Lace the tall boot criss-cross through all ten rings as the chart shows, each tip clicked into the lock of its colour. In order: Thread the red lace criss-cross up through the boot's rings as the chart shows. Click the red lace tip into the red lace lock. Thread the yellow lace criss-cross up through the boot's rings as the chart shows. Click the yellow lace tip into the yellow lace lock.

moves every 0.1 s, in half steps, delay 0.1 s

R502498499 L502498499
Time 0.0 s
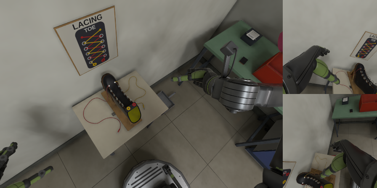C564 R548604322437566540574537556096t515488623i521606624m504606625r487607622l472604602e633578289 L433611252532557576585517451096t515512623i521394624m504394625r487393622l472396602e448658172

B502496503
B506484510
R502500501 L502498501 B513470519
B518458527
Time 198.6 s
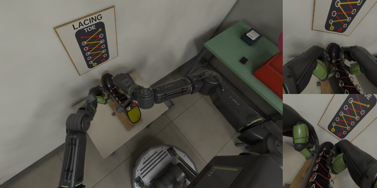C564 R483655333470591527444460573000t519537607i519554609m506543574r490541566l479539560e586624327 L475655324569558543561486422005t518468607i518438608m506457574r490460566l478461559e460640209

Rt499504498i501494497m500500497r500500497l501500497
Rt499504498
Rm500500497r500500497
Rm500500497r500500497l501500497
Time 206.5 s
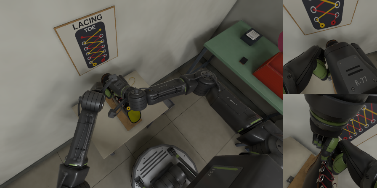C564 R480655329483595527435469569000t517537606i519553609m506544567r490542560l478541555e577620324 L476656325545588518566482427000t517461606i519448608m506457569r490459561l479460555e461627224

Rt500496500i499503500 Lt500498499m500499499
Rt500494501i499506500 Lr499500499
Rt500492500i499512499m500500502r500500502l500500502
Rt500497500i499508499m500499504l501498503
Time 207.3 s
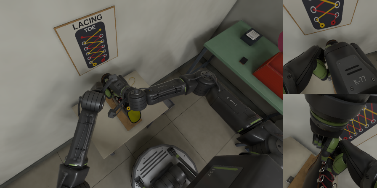C564 R479655329483595527435469569008t517531606i518564608m506543572r490542563l479539558e577620324 L477656325545588518566482427000t517461606i519449608m506456568r490459560l478460554e461627224

hold
Rr500499501
Rr500499501 L499498498
L499498496
Rr500499501 L495500491
L490502486
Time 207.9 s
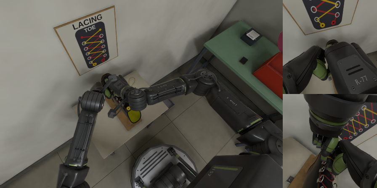C564 R479655329483595527435469569006t517532606i518563608m506543574r490541565l479539559e577620324 L476656325545588518566482427000t517462606i519449608m506456568r490459560l478460554e461627224

L481500479499500504500
L476496470500500506500
L469490461499498511500
L463484455498498515500
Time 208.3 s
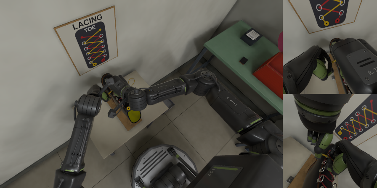C564 R479655329483595527435469569006t517532606i518563608m506543574r490540566l479539559e577620324 L472656321542589518566483427000t517462606i519449608m506456568r490459560l478460554e459628220

R502496499 L459478448499498517500e477478457
R502492499 L455472440499498517500
R504486499 L449470434498498515500
R504480501 L443470429497498511500
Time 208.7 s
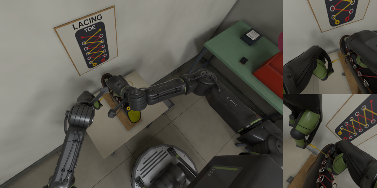C564 R479654329483595527435469569006t517532606i518563608m506543574r490540566l479539559e577620324 L463652310531593518569491428000t517462606i519449608m506456568r490459560l478460554e454624209

R510474505498502501500 L438468427
R515472508495504504500e516486510 L435468423
R525476513488506510500e530492516 L432468420
R535482519483506513500 L435466422
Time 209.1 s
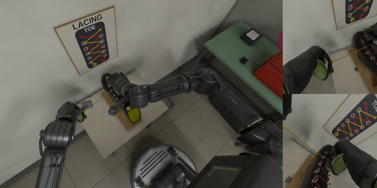C564 R481650330483595526436469570007t517532606i518563608m506543574r490540566l479539559e579617326 L449646294526595517570493429000t517462606i519449608m506456568r490459560l478460554e450620194

R545486524478508517500 L434466420501500502500
R550488527475510520500 L432466420
R552492528475512520500 L432466420
R550492529474512518500 L432466420e506474444
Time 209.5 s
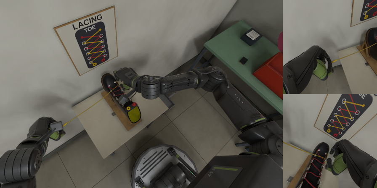C564 R489647334472595513444473578007t517532606i518563608m506543574r490540566l479539559e590620330 L434640276526595518570494429000t517462606i519449608m506456568r490459560l478460554e450616178

R542492523477510515500 L432466420
R532494517483506513500 L432466420
R522498510490504509500 L434468420
R512498507495502504500 L435468423
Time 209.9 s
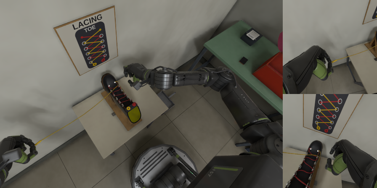C564 R497646338461592500453481586007t517532606i518563608m506543574r490540566l479539559e602623332 L419633259526595517570494429000t517462606i519449608m506456568r490459560l478460554e452612167

L444470433
L454474445
L470484463
L483490478
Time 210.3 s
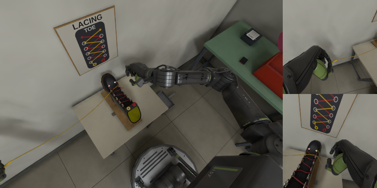C564 R499646339460592498454482587007t517532606i518563608m506543574r490540566l479539559e604623332 L406627244526595517570494429000t517461606i519449608m506456568r490459560l478460554e453609163

L495492489498500501500
hold
hold
L502498501
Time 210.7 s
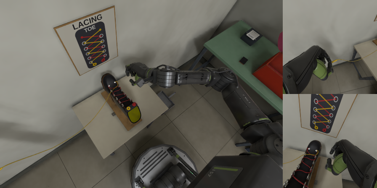C564 R499646339460592498454482587007t517532606i518563608m506543574r490540566l479539559e604623332 L403626241526595517570493429000t517461606i519449608m506456568r490459560l478460554e453609163

hold
hold
hold
Ri500500501
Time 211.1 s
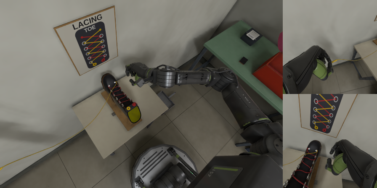C564 R499646339460592498454482587007t517532606i518563608m506543574r490540566l479539559e604623332 L403626241526595517570493429000t517461606i519449608m506456568r490459560l478460554e453609163

Rt501495506i499506508
Rt500482516i497520517
Rt500468517i497534515
Rt499466511i499534507
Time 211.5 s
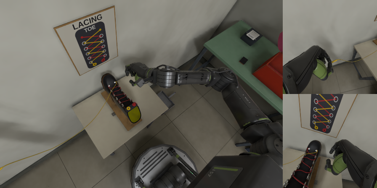C564 R499646339460592498454482587016t518526613i516571617m506543574r490540566l479539559e604623332 L403626241526595517570493429000t517461606i519449608m506456568r490459560l478460554e453609163

Rt499474502
Rt498486499i501509498
hold
hold
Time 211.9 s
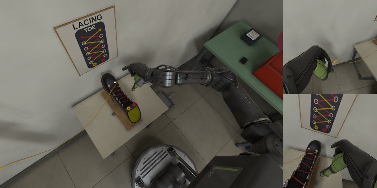C564 R499646339460592498454482587068t516490624i515605624m506543574r490540566l479539559e604623332 L403626241526595517570493429000t517461606i519449608m506456568r490459560l478460554e453609163

Rt500504501i500496501 L509500510500502500500
Rt500511501i500482502 L519504521498504501500
Rt500515501i500482502 L534510542496506501500
Rt500512500i500486500 L545516558495508504500
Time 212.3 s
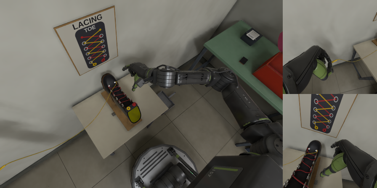C564 R499646339460592498454482587063t516493624i515599625m506543574r490540566l479539559e604623332 L405627243526595516569493428000t517461606i519449608m506456568r490459560l478460554e452609164

Rt500511500i500489500 L554522574493510504500
Rt499512500i499488500 L563524583490512503500e488506552
Rt500513500i500488500 L566524589490512503500
Rt500511500i500488500 L564524587491512505500
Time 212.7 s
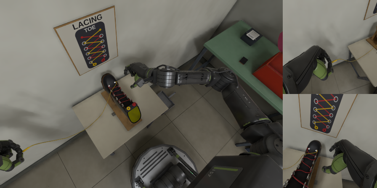C564 R499646339460592498454482587038t515509625i515581626m506543574r490540566l479539559e604623332 L416632258525596508564490424000t517461606i519449608m506456568r490459560l478460554e450611172

Rt500509500i500487500 L566526587491512505500
Rt499509500i500488500 L566526587491512505500
Rt500510500i500494500 L566526587493512504500
Rt500511500i500496500 L564526587493512504500
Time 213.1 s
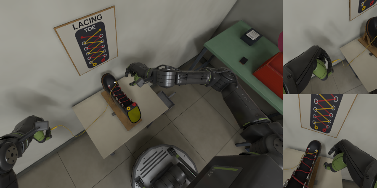C564 R499646339460592498454482587018t515521625i515565626m506543574r490540566l479539559e604623332 L429638277522597499557486419000t517461606i519449608m506456568r490459560l478460554e449614188

Rt501503499i501494499m500500499r500500499 L566524587493512504500
Rt500504500i500498500m500501500r500501500 L570522586492512502500e516500589
Rt500503499i500497499r500500499 L572520581492508502500e521498583
Rt500507498i501494498m500500497r500500498l500500498 L576516577495506504500e525498582
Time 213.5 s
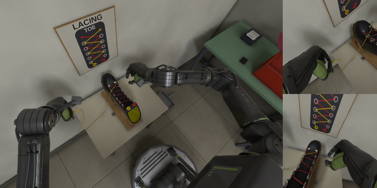C564 R499646339460592498454482587007t515529624i516559625m506543574r490540566l479539559e604623332 L443644296520598492550483415000t517461606i519449608m506456568r490459560l478460554e451615206

R504504499t500502500i500502500m499500500r500500501l500500501e502496501 L580510572
R502506499m500500501r500500501l500500501 L585506568
R502508499m500500502 L586504564
R501514498 L586506564
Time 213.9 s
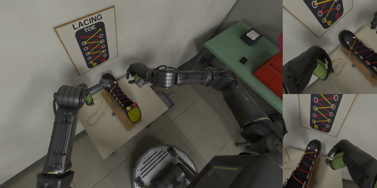C564 R499647339460592498454482587003t515533624i516559625m506544574r490540566l478539560e605623332 L460647312518598488548481414000t517461606i519449608m506456568r490459560l478460554e457615223

R501516498 L579504560
R502514499 L573504555
R502512499 L567504551
R501508498 L561504544
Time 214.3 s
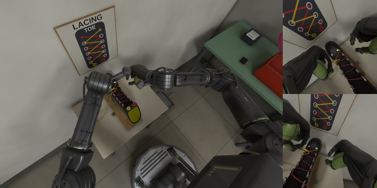C564 R499650339460592498454482587005t515532624i516561625m506544574r490540566l478539560e605625332 L477648326518598489548481414000t517461606i519449608m506456568r490459560l478460554e466615237

R499504498 L550504535
R499502498 L540506528e528492529
L526508517
L517506507
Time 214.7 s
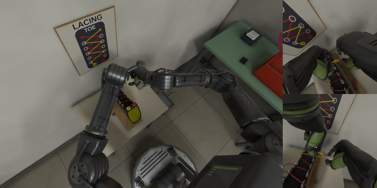C564 R499652340460592498454482587005t515532624i516561625m506544574r490540566l478539560e605626332 L488650334518598489548481414000t517461606i519449608m506456568r490459560l478460554e474614245

hold
hold
hold
hold
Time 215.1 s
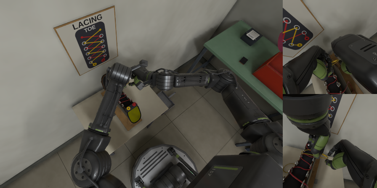C564 R499652340460592498454482587005t515532624i516561625m506544574r490540566l478539560e605626332 L491651336518598489548481414000t517461606i519449608m506456568r490459560l478460554e475614246

hold
R499496496
L499498496
hold
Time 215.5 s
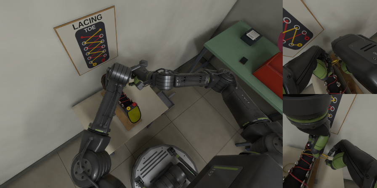C564 R499652339460592498454482587005t515532624i516561625m506544574r490540566l478539560e605626332 L491651336518598489548481414000t517461606i519449608m506456568r490459560l478460554e475614246

R499498496
hold
hold
R499498498498500507500
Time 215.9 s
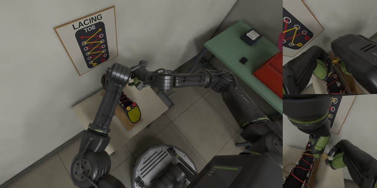C564 R499652339460592498454482587005t515532624i516561625m506544574r490540566l478539560e605626332 L490651335518598489548481414000t517461606i519449608m506456568r490459560l478460554e475614246

R499496498494500514500
R499494496488500522500
R498492494486500529500
R500494492486498529500
